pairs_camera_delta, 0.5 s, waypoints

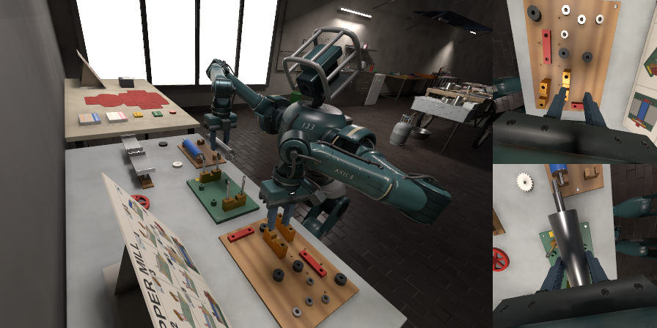R -101 -68 868, -11 87 49, 83 -20 53, 40. L 81 147 587, -9 87 48, -91 12 -40, 33. Base. Camera 522, 11 -87 -48

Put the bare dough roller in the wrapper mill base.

R: position x=+22 y=+58 z=-65 rotation rx=-0.4 ry=-0.1 rz=+0.1 grip=-10 | L: position x=+0 y=+0 z=+0 rotation rx=+0.0 ry=+0.0 rz=+0.0 | base forward=+0 left=+0 turn_left=+0.0
